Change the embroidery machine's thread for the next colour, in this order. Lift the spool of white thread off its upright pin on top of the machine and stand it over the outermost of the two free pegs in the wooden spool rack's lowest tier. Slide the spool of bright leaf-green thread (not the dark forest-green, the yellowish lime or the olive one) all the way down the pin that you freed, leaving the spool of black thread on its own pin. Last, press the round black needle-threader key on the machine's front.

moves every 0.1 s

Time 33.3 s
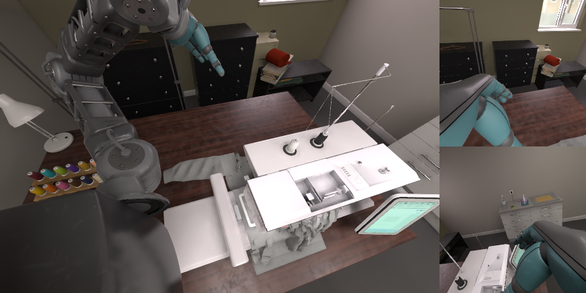C555 R588540239496569572600501505096t515488623i521606624m504606625r487607622e563569135 L495548352556582511529494405096t515512623i521394624m504394625r487393622e403556345

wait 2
Li501500500r500511501
Li502500500m501500500r500542494
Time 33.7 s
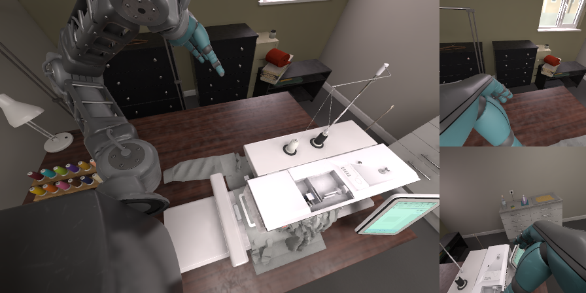C555 R588540239496569572600501505096t515488623i521606624m504606625r487607622e563569135 L495548352556582511529494405096t515512623i521394624m504394625r487396622e403556345

Li502500500m502500500r502564467
Lr503551448
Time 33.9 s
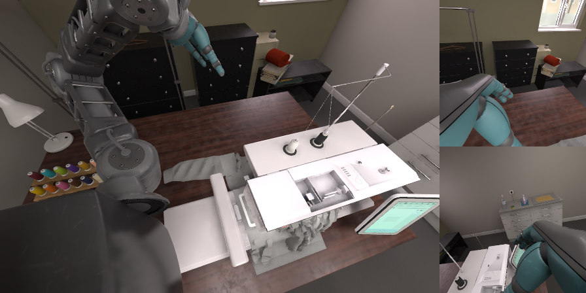C555 R588540239496569572600501505096t515488623i521606624m504606625r487607622e563569135 L495548352556582511529494405096t515512623i523395624m505394625r488437614e403556345

Lr502524455
Lr501503476
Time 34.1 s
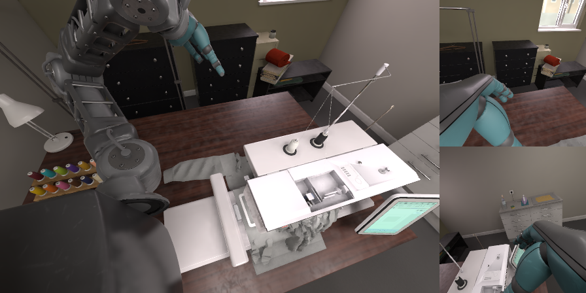C555 R588540239496569572600501505096t515488623i521606624m504606625r487607622e563569135 L495548352556582511529494405096t515512623i523394624m506394625r490460581e403556345

Lr500500492
Lt500499500i501501500m500501500r500499496
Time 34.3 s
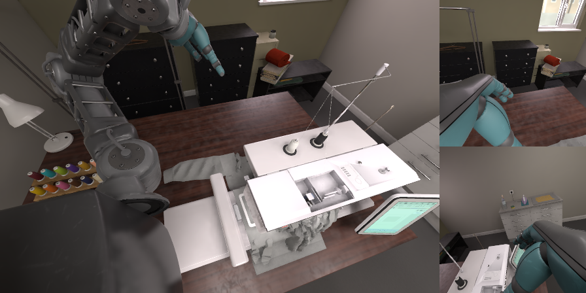C555 R588540239496569572600501505096t515488623i521606624m504606625r487607622e563569135 L495548352556582511529494405096t515512623i523394624m506394625r490460568e403556345

L508503498500501499500t500488501i501515501m500512500r500500498e500494498
L520507496501502499500i500515501e500484496
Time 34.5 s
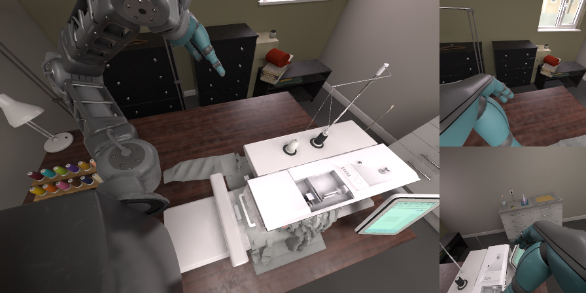C555 R588540239496569572600501505096t515488623i521606624m504606625r487607622e563569135 L497549352556582511528493404096t515509624i524399625m506397625r490460566e403555345

L530512494501503498500t500486501i500513500m500512500e507481500
L537516493501504497500t500488500i500511500m500512500
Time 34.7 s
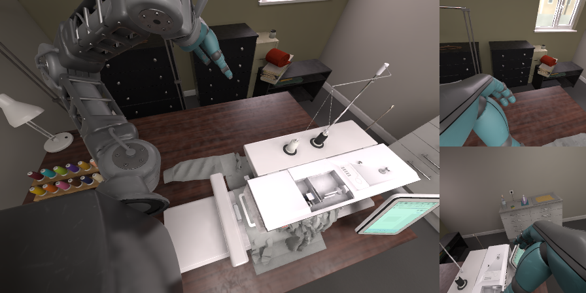C555 R588540239496569572600501505096t515488623i521606624m504606625r487607622e563569135 L503551351557581511526494404077t515500624i524410625m506406625r490460566e404550345

L540521493501505497500t500487500i500512500m500512500
L542524494501505497500t500488500i500506500m500512500
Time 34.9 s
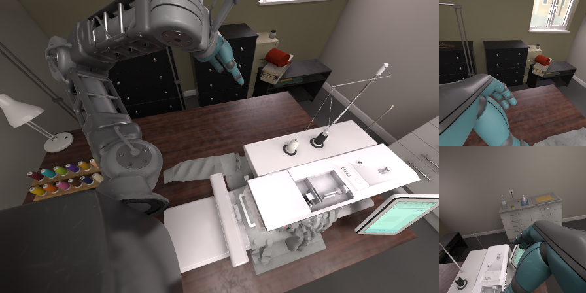C555 R588540239496569572600500505096t515488623i521606624m504606625r487607622e563569135 L512555350559580510523495403061t515492624i524417625m506414625r490460566e410549349

L541526494501505497500t500495500i500505500m500505500
L540528494501505497500t500497500i500503500m500505500
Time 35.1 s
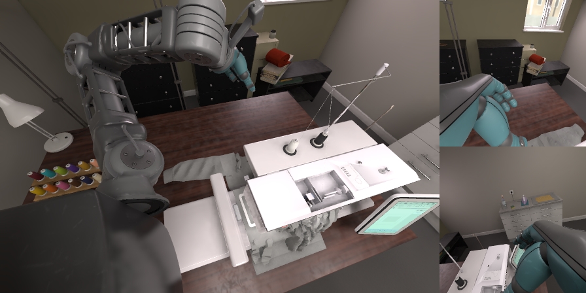C555 R588540239496569572600501505096t515488623i521606624m504606625r487607622e563569135 L521561348561579508519495402051t515486624i524420625m506419625r490460566e418550354

L539530493501504497500t500501500i500501500m500501500
L537531493501504497500t500492499i500504499m500505499r500500499
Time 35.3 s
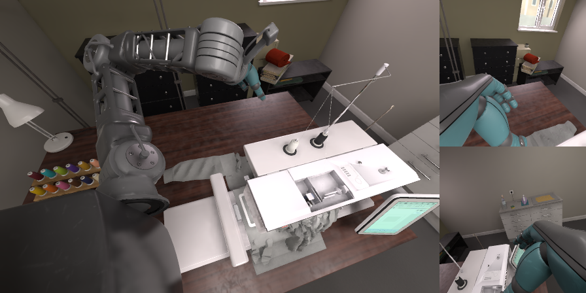C555 R588540239496569572600501505096t515488623i521606624m504606625r487607622e563569135 L530567347563578507516496401049t515486624i524422625m506421625r490460566e426553359

L535532493502505497500t499500500i500501500m500501500r500500501e544543520
L533533492502505497500t500491499i500505500m500505499r500500499
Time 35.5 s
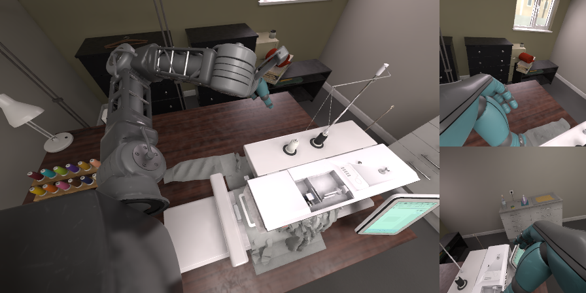C555 R588540239496569572600501505096t515488623i521606624m504606625r487607622e563569135 L538575345564576505512497401044t515482624i524424625m506423625r490460566e436562363

L531534490501504496500t500501500i500499500m501500500r500500501
L529536488501504496500i500499500
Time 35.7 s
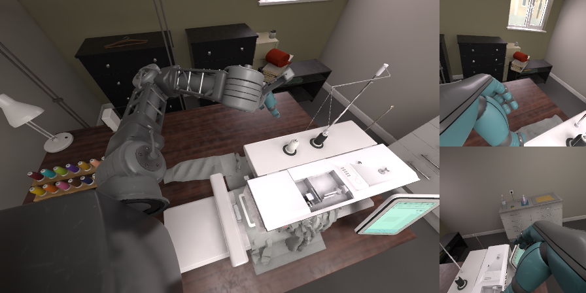C555 R588540239496569572600500505096t515488623i521606624m504606625r487607622e563569135 L545582343567575504509497400040t515480624i524425625m506425625r490460566e445577365

L525535487502505497500
L521533486502505497500
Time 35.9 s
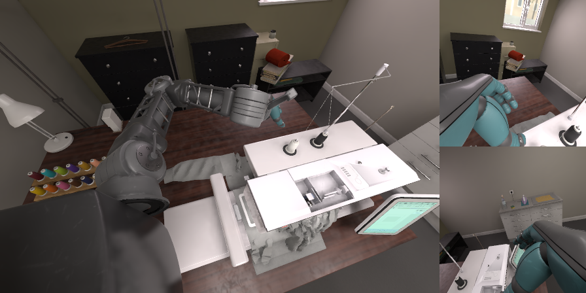C555 R588540239496569572600501505096t515488623i521606624m504606625r487607622e563569135 L551590340568573502505498400044t515482624i524423625m507423625r490460566e450584365

L515528486501504497500e509517497
L509522487501503498500e506512498
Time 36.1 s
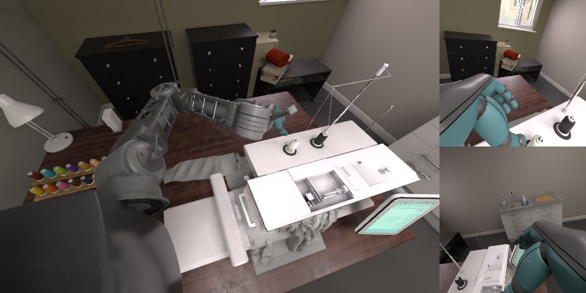C555 R588540239496569572600501505096t515488623i521606624m504606625r487607622e563569135 L555596337570572501501499400045t515483624i524423625m507423625r490460566e452589364

L505514491501502499500
hold
